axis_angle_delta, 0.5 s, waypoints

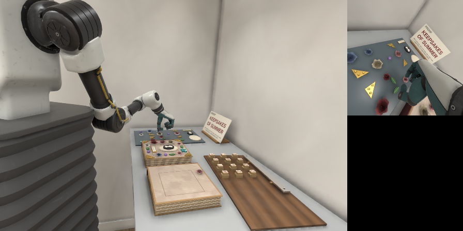R 590 -235 67, 0 0 -100, 79 -61 0, 11, tips 18 28 106, 18 65 108, 6 44 74, -10 40 66, -22 39 59. Base. Camera -375 -548 398, 94 26 -23, 28 -96 5

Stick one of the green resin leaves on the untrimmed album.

position: 1.5 0.6 -1.3; rotation: -0.01 0.00 -1.00 19.3; thumb: 0.0 0.0 0.0; index: 0.0 0.0 0.0; middle: 0.0 0.0 0.0; ring: 0.0 0.0 0.0; little: 0.0 0.0 -0.1
base: 0.0 0.0 0.0
